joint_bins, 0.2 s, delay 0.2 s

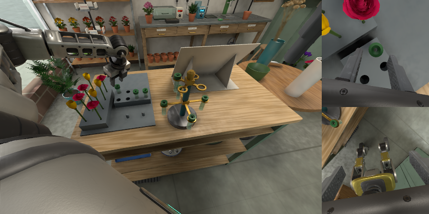R joints 144 30 -104 101 -42 97 -112, 327 -96 423, 0 0 -100, 0 -100 0, 110. L joints 106 72 -118 99 -111 86 114, 425 485 130, 4 43 -90, 100 -9 0, 43. Torso joints 474. Base. Head 30 48. Camera 108 39 485, 58 33 -74, 50 -87 0

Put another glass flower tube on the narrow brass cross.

128 128 128 128 128 128 128 255 122 126 127 124 126 122 129 100 128 128 128 128 128 128
